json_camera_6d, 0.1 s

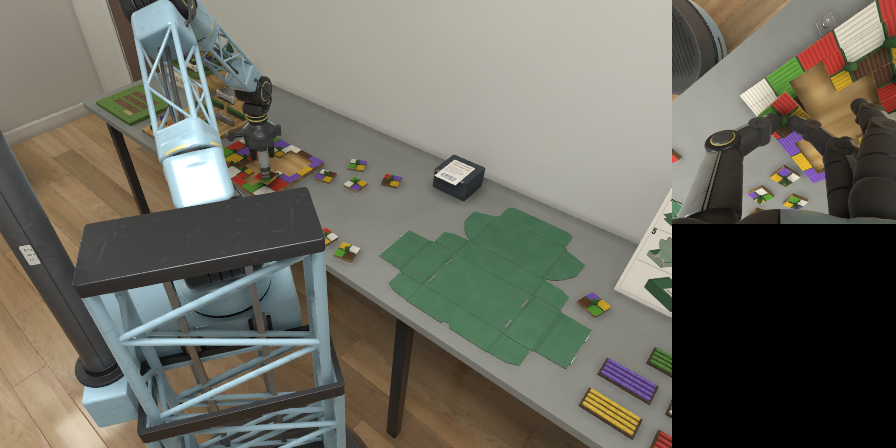R -227 -174 1595, 3 76 65, -20 -64 74, 9, tips 0 -17 176, 30 95 175, 0 15 178, -30 95 176. Base. Camera 999, -2 -75 -66
{"arm": {"position": [-0.227, -0.174, 1.595], "rotation": [-0.980, 0.148, -0.134, -0.198, -0.637, 0.745], "gripper": 0.009, "thumb": [0.000, -0.017, 0.176], "index": [0.030, 0.095, 0.175], "middle": [0.000, 0.015, 0.178], "ring": [-0.030, 0.095, 0.176]}, "base": [0.000, 0.000, 0.000]}

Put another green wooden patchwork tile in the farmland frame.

{"arm": {"position": [-0.265, -0.188, 1.621], "rotation": [-0.997, 0.065, -0.035, -0.069, -0.658, 0.750], "gripper": 0.000, "thumb": [0.000, -0.010, 0.173], "index": [0.030, 0.095, 0.176], "middle": [0.000, 0.003, 0.173], "ring": [-0.030, 0.095, 0.176]}, "base": [0.000, 0.000, 0.000]}
